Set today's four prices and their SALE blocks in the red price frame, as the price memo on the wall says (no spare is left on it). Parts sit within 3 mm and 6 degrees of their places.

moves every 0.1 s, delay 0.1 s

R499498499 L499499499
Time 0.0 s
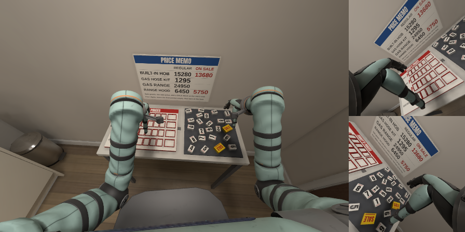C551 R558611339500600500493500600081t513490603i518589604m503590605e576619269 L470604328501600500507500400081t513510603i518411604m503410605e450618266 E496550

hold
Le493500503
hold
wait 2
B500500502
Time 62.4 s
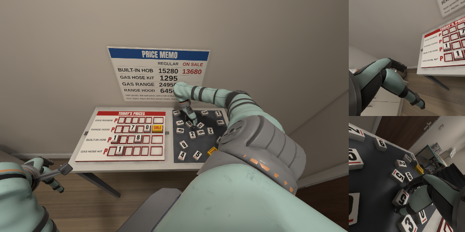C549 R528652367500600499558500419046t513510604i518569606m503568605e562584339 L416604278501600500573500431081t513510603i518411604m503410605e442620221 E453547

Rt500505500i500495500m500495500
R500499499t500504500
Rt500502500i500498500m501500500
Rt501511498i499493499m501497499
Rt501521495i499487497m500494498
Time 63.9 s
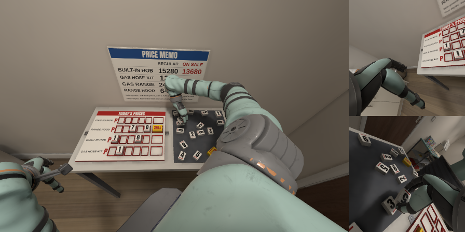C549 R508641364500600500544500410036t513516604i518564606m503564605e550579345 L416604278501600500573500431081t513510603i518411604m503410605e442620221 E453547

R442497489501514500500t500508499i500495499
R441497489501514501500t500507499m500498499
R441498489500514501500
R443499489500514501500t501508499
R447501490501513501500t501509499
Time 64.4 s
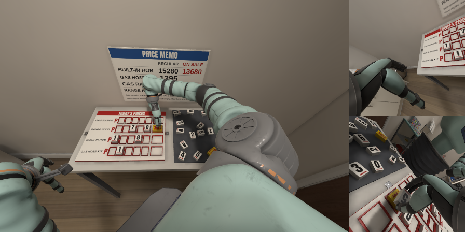C549 R476641359501600500518499402036t513515604i518564605m503564605e526582345 L417604278501600500573500431081t513510603i518411604m503410605e442620221 E453547

R458503492501510501500t501510498i499494499m500497499
R470505494500507501500
R483506495500505501500
R492506497i500493499
R498505499t501512498i500492499m500496500
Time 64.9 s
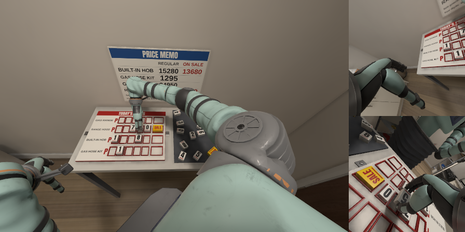C549 R459644356500600499503499400036t513516604i517564605m503564605e513584341 L417604278501600500573500431081t513510603i518411604m503410605e443620221 E453547

R500502499501500500500
R500500498
hold
Rt500511499i500493499
Rt500510499
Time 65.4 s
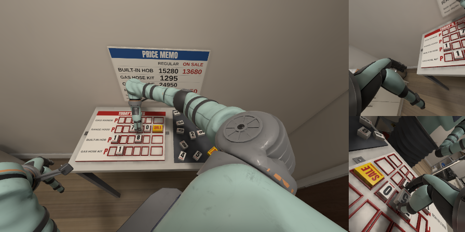C549 R458646356500600500503500400035t513516604i518564605m503564605e512584340 L417604278501600500573500431081t513510603i518411604m503410605e443620221 E453547

R501499499t500509499i500494499m500497499
R501503499t500508499i500495499
R501507499t500507499i500496499m500498499
R500509499500499500500t500506499
R500509499
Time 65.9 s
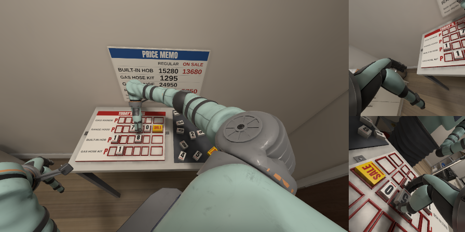C549 R458649356500600500503500400036t512515605i518564605m503564605e510586339 L417604278501600500573500431081t513510603i518411604m503410605e442620221 E453547

R500506498t501508499
R501504498t501507499
R500501499t500502500i500499500m500499500
Rt500499500i500501500m500501500
Rt500498500i500501500m500502500
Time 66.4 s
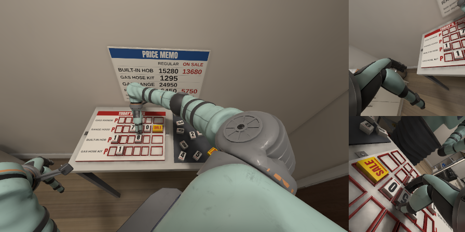C549 R458652356500600500504500400037t512515605i518564605m503564605e509586338 L417604278501600500573500431081t513510603i518411604m503410605e442620221 E453547

Rt500498500i500502500m500503500
Rt500497500i500503500m500503501
Rt500496500i500505500m500506501
Ri500505500
R501499498i500502500m500507501
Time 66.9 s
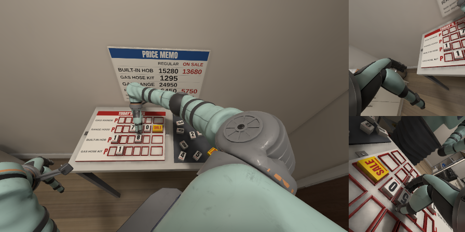C549 R458652356500600500504500400044t512511605i518569605m503566604e509586338 L417604278501600500573500431081t513510603i518411604m503410605e442620221 E453547

Rt500498500m500504501
Rm500499500
hold
R500496498
R500490498
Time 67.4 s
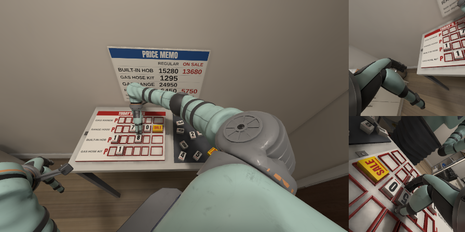C549 R458652356500600500504500400048t512509605i518570605m503570605e509586338 L417604278501600500573500431081t513510603i518411604m503410605e443620221 E453547

R501483499500501500500
R507480500500504500500
R514480501500509500500
R525483504500516500500
R536488506500523500500
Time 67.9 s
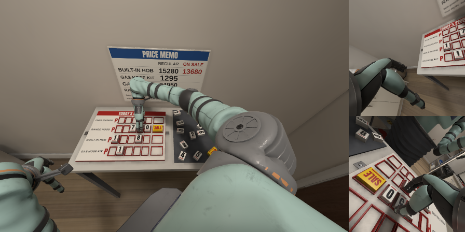C549 R464643357500600501490501401048t512509605i518570605m503570605e524584343 L417604278501600500573500431081t513510603i518411604m503410605e443620221 E453547

R548493509500531500500
R555496510499536500500
R558497511499539500500
R558498511499538501500e571491482
R556500511500537500500
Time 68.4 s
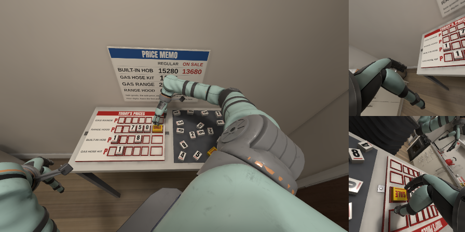C549 R493641363500600500430500429048t512509605i518570605m503570605e564581340 L416604278501600500573500431081t513510603i518411604m503410605e442620220 E453547

R552502510500535500500
R542505507500528500500
R529508505500520500500
R517510503500512500500
R509510501500505500500
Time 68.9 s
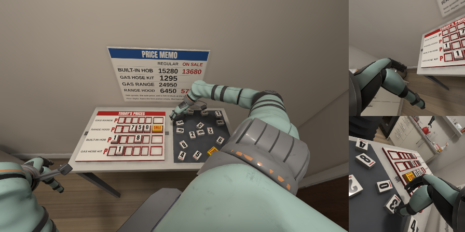C549 R513645368500600500405500468048t512509605i518570605m503570605e583576331 L416604278501600500573500431081t513510603i518411604m503410605e441620221 E453547

R503507499500502500500
R501503499
hold
R500499498
hold
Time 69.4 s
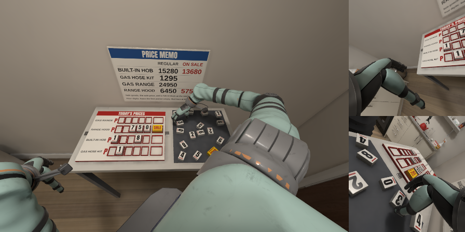C549 R514647368500600500405500470048t512509605i518570605m503570605e583577330 L416604278501600500573500431081t513510603i518411604m503410605e442620221 E453547

hold
R499502498
R499507498500499500500
R500509498
R500509498t500502500i500498500m500498500
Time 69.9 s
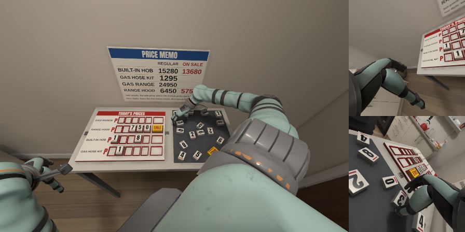C549 R514650368500600500405500469048t512509605i518570605m503570605e582580330 L416604278501600500573500431081t513510603i518411604m503410605e442620221 E453547

R500506499t501505500i500497500
R500503499t500502500i500498500
R500501499t500505500i500495500m500495500
Rt500504500i500495500
Rm500495500
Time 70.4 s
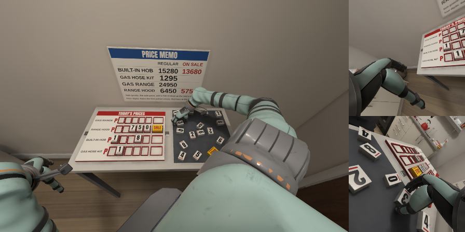C549 R514653368500600500405500469039t513513605i518565605m503565605e581582329 L416604278501600500573500431081t513510603i518411604m503410605e442620221 E453547

Rt501509499i500495500
Rt502520496i499488498m500495499
R500496499t502526493i499485497m500493498
R500490499t501521495i499487497m500494498
R499482498t501517496m500493498
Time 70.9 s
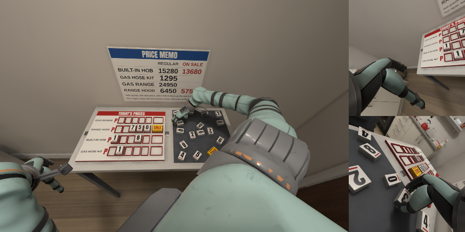C549 R514651368500600500405500469035t513516604i517563605m503564605e581580329 L416604278501600500573500431081t513510603i518411604m503410605e442620221 E453547

R495477496500497500500t500513497i500490498m500495499
R488477494500494500500t500510498i500492499m500496499
R477481490500489500500t500508499i500494500m500497500
R467487486500484500500t500507499i500495499
R457492483500479500500t500506499i500496499
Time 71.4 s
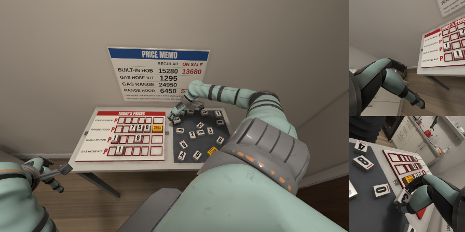C549 R504642364500600500411500454036t512515605i517563606m503564605e577578334 L416604278501600500573500431081t513510603i518411604m503410605e441620221 E453547

R450495480500475500500t500505499m500498499
R447496478500474500500i500497500
R446497478500474500500t500507499
R446497478500474500500t501510499i500494500m500497500
R447497478500474500500t501512499i500493499
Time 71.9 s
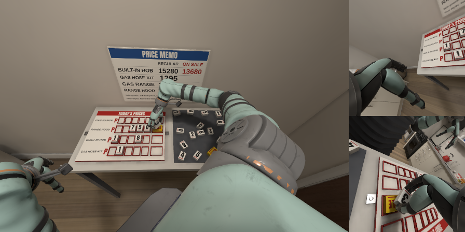C549 R475641353501600500444500417036t512515604i517563606m503564605e549586342 L416604278501600500573500431081t513510603i518411604m503410605e442620221 E453547

R447498478500474501500t501511498m500496499
R447498478501474501500t501509499i500494499
R449499479501475500500t500506499i500495499m500497499
R452500480500477500500t500505499i500496499
R462502484501482500500i500497499
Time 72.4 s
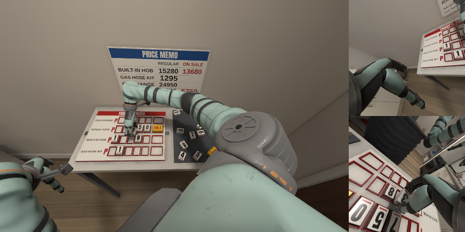C549 R447642342500600499489499401036t512514605i518563605m503563605e512586339 L417604278501600500573500431081t513510603i518411604m503410605e443620221 E453547

R473504488501487501500m501498500
R485506492501492501500t501509499i500495499
R493506495501496500500t501511498i500493499m500496499
R498504498t501512498
R500502499t501511499
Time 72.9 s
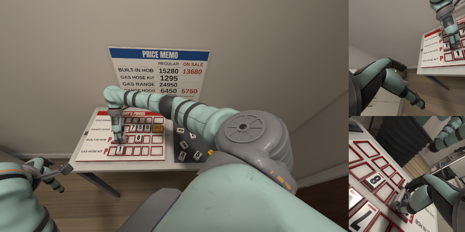C549 R439645339500600500504500400036t512515604i518563605m503563605e499585333 L417604278501600500573500431081t513510603i518411604m503410605e443620221 E453547

hold
R501499499
Rt500509498i500494499
Rt500508499i500495500m500497500
R501499499t500507499i500496500
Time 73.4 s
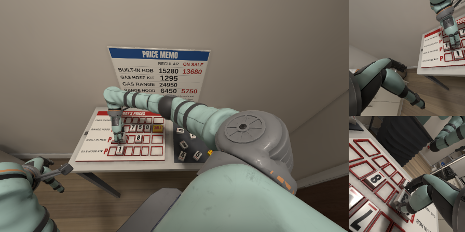C549 R439646339500600500503500400036t512515604i518563605m503563605e499586333 L417604278501600500573500431081t513510603i518411604m503410605e443620221 E453547

R501503499
R501507498t501506499m500497499
R501510498i500497499m500498499
R501510498t500505499
R500507498
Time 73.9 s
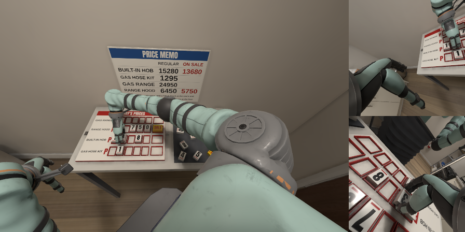C549 R439651339500600500503500400036t513514604i518563605m503564605e497587331 L417604278501600500573500431081t513510603i518411604m503410605e443620221 E453547

R500504499t500505500
Rt500502500i500499500m500499500
Rt500499500i500501500m500500501
R501500500500500500500t500499500i500502500m500502501
Rt500498500i500503500m500503501
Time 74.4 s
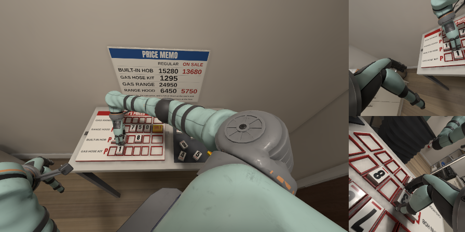C549 R439652339500600500503500400039t512513605i518564605m503564605e496587331 L417604278501600500573500431081t513510603i518411604m503410605e442620221 E453547

Rt500498500i500503500m500504501
Rt500496500i500505500m500506501
Rm500507501
R501500498t500498500m500508501
Rm500508501
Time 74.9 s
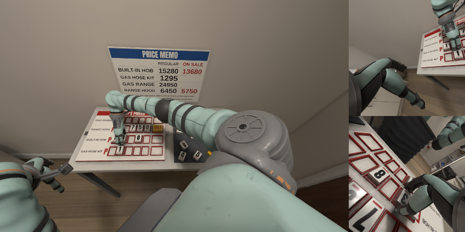C549 R439652339500600500503500400047t512509605i518569605m503569605e496587331 L417604278501600500573500431081t513510603i518411604m503410605e442620221 E453547

Rm500503500
hold
R501497498
R501490498
R502483498
R507480500m500499500
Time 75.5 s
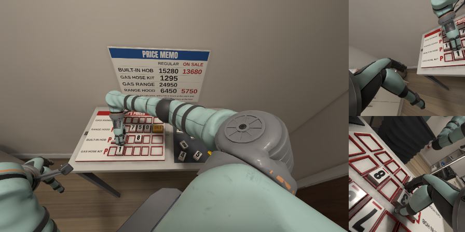C549 R439650339500600500503500400049t512509605i518570605m503571605e499587332 L417604278501600500573500431081t513510603i518411604m503410605e443620221 E453547

R515479501500499500500
R529483502500498500500
R541488502499498500500
R554493504499498500500
R563496505499498500500
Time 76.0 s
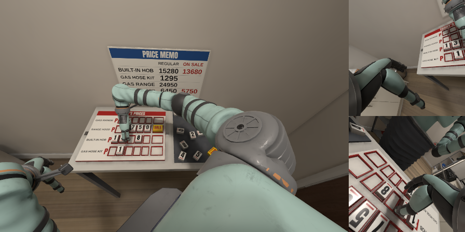C549 R453641340500600501506501400048t512509605i518570605m503570605e521587341 L417604278501600500573500431081t513510603i518411604m503410605e443620221 E453547

R566498505499497500500
R567499505499497499500
R566499506499497499500
R566499506500497499500
R566499505500497499500
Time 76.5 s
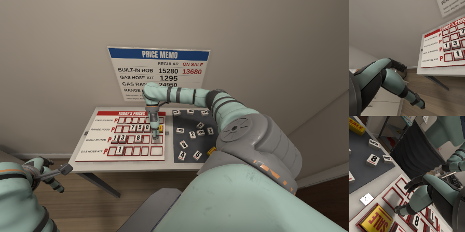C549 R489641344499600500511500401048t512509605i518570605m503570605e554583343 L417604278501600500573500431081t513510603i518411604m503410605e442620221 E453547

R566499505499497499500
R564501505499497499500
R560502505500497500500
R548505504500498500500
R534508503500499499500
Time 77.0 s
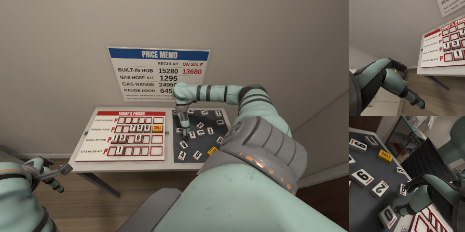C549 R523642347499600500516501401048t512509605i518570605m503570605e576573336 L416604278501600500573500431081t513510603i518411604m503410605e442620221 E453547

R520510501500499499500
R510510500
R504506499
R501502499
R500500499
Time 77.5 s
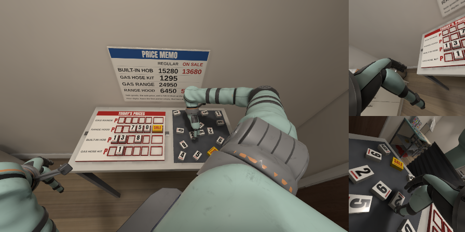C549 R531647348500600500517500401048t512509605i518570605m503570605e579574334 L416604278501600500573500431081t513510603i518411604m503410605e442620221 E453547

hold
hold
R500503499
R500508500
R499509499
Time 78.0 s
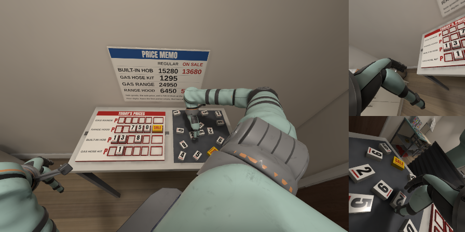C549 R531649348500600500517500401048t512509605i518570605m503570605e578575334 L416604278501600500573500431081t513510603i518411604m503410605e442620221 E453547

R500508499t500502500i500498500m500498500
R500506499t501505500i500496500
R500504499t500502500i500498500m500498500
R500501499t500505500i500495500m500495500
Rt500504500i500496500m500495500
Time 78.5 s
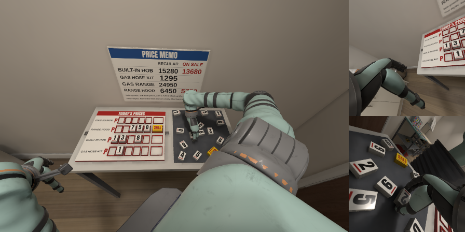C549 R531653348500600500517500401042t513512605i518567605m503567605e577578334 L416604278501600500573500431081t513510603i518411604m503410605e442620221 E453547

Rt500501500i500499500m500499500
Rt501511498i499493499m500497499
Rt502522495i499487498m500494498
R500497499t502527492i499483496m500491497
R500490499t502522494i500485497m500493498
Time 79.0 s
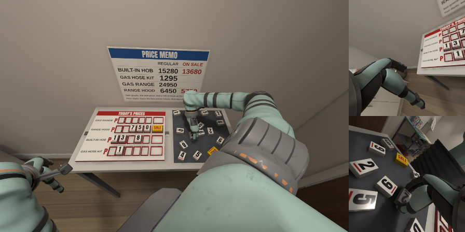C549 R531653348500600500517500401035t513517604i517564605m503564605e577578334 L416604278501600500573500431081t513510603i518411604m503410605e442620221 E453547

R499482498t501519495i500486497m500492498
R494478496t501516497i500488498m500493499
R487477495500501500500t501513497i500490498m500495499
R476481491t500510499i500492499m500496500
R464487488500502500500t500508499i500494499m500497500
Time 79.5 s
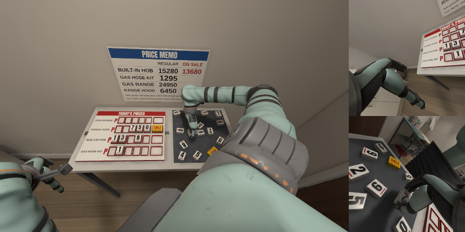C549 R525643346500600500516500401035t513516604i518564605m503564605e576573336 L416604278501600500573500431081t513510603i518411604m503410605e442620221 E453547

R453492485500503500500t500506499i500495499
R445495482500503500500t500506499m500498499
R442497481500503500500i500496499
R442498481500503501500i500496500
R443498481500503501500t501510499i500495500m500497500
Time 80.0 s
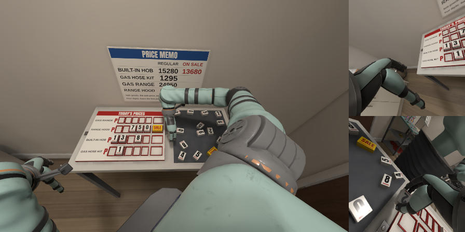C549 R495641337501600500511500401036t512515604i518563605m503564605e557582342 L416604278501600500573500431081t513510603i518411604m503410605e442620221 E453547

R443498481500503501500t501512498i499493499
R442498480500503501500m500496500
R442498481500503501500t501510498
R444499482500503501500t500509499i500494499e449513493
R448501482500503501500t500508499i500495499m500497499
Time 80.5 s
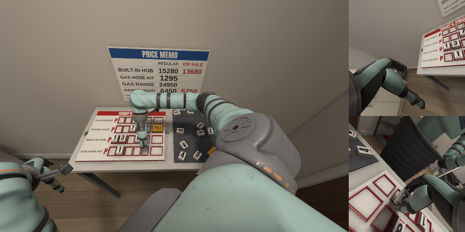C549 R464641327500600500506500400036t512515604i517563605m503564606e530589342 L417604278501600500573500431081t513510603i518411604m503410605e442620221 E453547

R459503485t500507499
R471505490501501501500i500496500m500498499
R483507494t500507499
R492507496500501501500
R498505498i500495499
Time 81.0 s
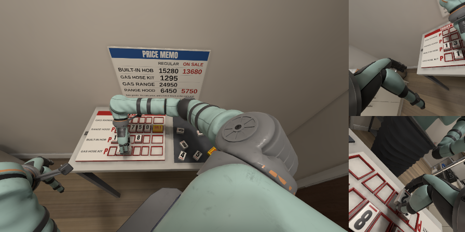C549 R449645323500600500503500400036t512515604i518564606m503564605e516592337 L417604278501600500573500431081t513510603i518411604m503410605e443620221 E453547

R500502499
hold
R500499499
Rt501508499
Rt501509499
R501499499
R502503499
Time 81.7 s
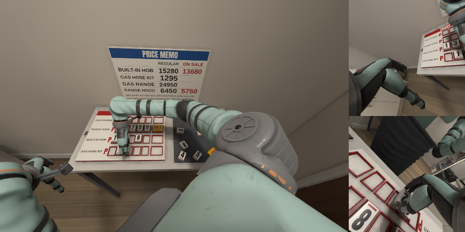C549 R449646323500600500503500400036t512515605i518564605m503564605e516593337 L417604278501600500573500431081t513510603i518411604m503410605e443620221 E453547

R502508499501501500500i500494500
R501510499
R500510499
R500507499t500507499i500495499
R500504499t500505499i500496499
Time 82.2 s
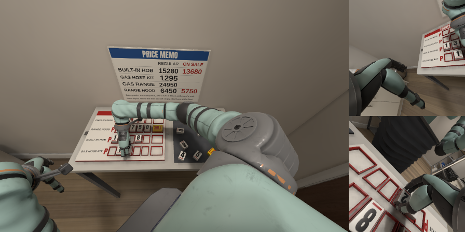C549 R449651323500600500502500400036t512515605i518564606m503564605e516595335 L417604278501600500573500431081t513510603i518411604m503410605e443620221 E453547

Rt500502500i500499500m500499500
Rt500499500i500501500m500501500
Ri500502500m500502500
Rt500499500i500503500m500503501
R501500499t500498500i500503500m500504501
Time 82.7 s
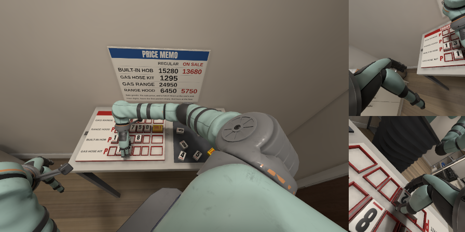C549 R449651323500600500502500400039t512513605i518565605m503565604e516595335 L417604278501600500573500431081t513510603i518411604m503410605e442620221 E453547

Rt500495500i500507500m500507501
Ri500505500m500508501
R501500499500500499500i500503500m500509501
R500499499t501499500m500503501
Ri500499500m500499500
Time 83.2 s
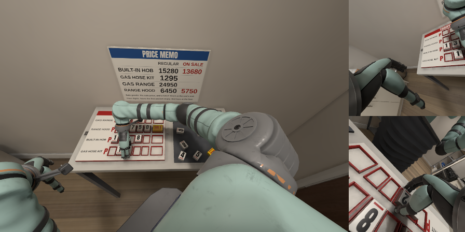C549 R449652323500600500502500400050t512509605i518571606m503573605e516595335 L417604278501600500573500431081t513510603i518411604m503410605e443620221 E453547

Rm500497500
R501497499
R501491499
R501484499
R506480501500502500500
R513479505500503500500
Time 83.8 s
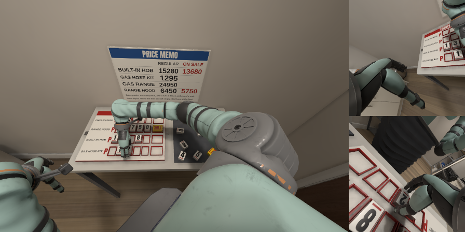C549 R450647323500600500502500400048t513509605i518570606m503570605e518593337 L417604278501600500573500431081t513510603i518411604m503410605e443620221 E453547

R525483510500506500500
R536488515500509500500
R548493520500511500500
R555496523499513500500
R558498524499513500500
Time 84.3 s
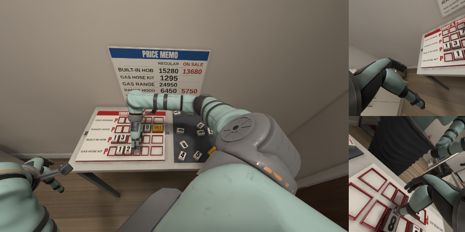C549 R469641331500600501486501401048t513509605i518570606m503570605e543589342 L417604278501600500573500431081t513510603i518411604m503410605e443620221 E453547

R558499524500513500500
R557499524500514499500e554485490
R558498524500514499500
R558499524500514499500
R558499524500514500500
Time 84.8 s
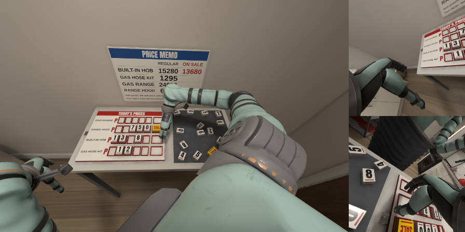C549 R501641345500600500460500408048t513509605i518570606m503570605e573579336 L416604278501600500573500431081t513510603i518411604m503410605e442620221 E453547

R558499524500513500500
R558499524500513499500
R555500523500513499500
R552501522500513499500
R541505517500510499500
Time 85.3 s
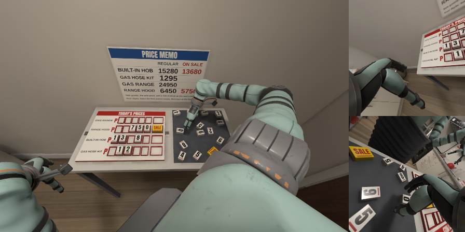C549 R532641359500600500438500422048t513509605i518570606m503570605e588568329 L416604278501600500573500431081t513510603i518411604m503410605e441620221 E453547

R530508512500507499500
R517510506501504500500
R508510502501502500500
R503506500
R500502499
